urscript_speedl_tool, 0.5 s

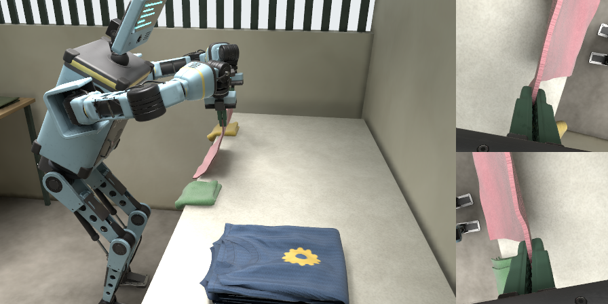R -16 506 1384, 9 98 20, 99 -6 -12, 3. L 16 507 1654, 5 99 -13, -99 7 12, 3. Base. Camera 1540, 0 41 91, 100 0 0

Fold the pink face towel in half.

speedl(in_tool([-0.004, 0.043, 0.021, 0.05, 0.00, 0.01]), a=5) # right
rq_move(255) # right
speedl(in_tool([-0.002, -0.043, 0.022, -0.06, 0.00, 0.00]), a=5) # left
rq_move(255) # left
set_base([0.000, 0.000, 0.000])
